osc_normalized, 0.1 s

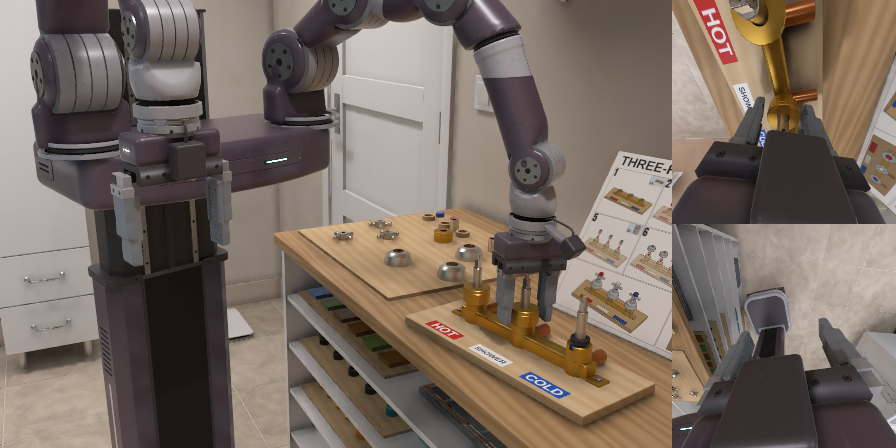R 358 -207 260, 0 0 -100, 0 -100 0, 94. L 474 288 70, -1 0 -100, 49 87 -1, 53. Base. Camera 1013 -526 491, -74 61 -29, 64 77 -1

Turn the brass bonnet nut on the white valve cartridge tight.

[0.000, 0.000, 0.000, 0.000, 0.000, 0.000, -1.00, -0.003, -0.001, 0.001, -0.001, -0.001, 0.260, -0.14, 0.000, 0.000, 0.000]
